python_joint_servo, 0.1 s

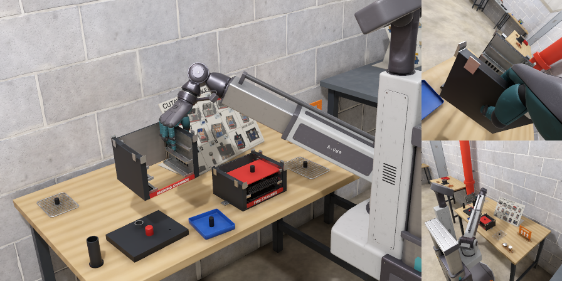R joints -35 116 196 34 -92 -51, 523 478 245, 0 5 -100, -8 100 5, 17, tips 16 28 122, 23 65 123, 4 54 120, -12 56 119, -28 62 108. Torso joints 448. Base. Camera -787 1318 959, 73 -54 -41, -62 -79 -6
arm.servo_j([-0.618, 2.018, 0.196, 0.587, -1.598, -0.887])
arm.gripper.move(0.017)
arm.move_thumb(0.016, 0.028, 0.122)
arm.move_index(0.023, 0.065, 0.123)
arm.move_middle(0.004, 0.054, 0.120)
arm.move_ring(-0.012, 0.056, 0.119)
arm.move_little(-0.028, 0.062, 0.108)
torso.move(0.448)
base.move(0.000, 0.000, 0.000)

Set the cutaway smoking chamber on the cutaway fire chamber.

arm.servo_j([-0.610, 2.019, 0.193, 0.616, -1.581, -0.893])
arm.gripper.move(0.001)
arm.move_thumb(0.022, 0.079, 0.087)
arm.move_index(0.019, 0.032, 0.110)
arm.move_middle(0.005, 0.045, 0.115)
arm.move_ring(-0.012, 0.053, 0.118)
arm.move_little(-0.027, 0.060, 0.108)
base.move(-0.008, -0.052, 0.000)
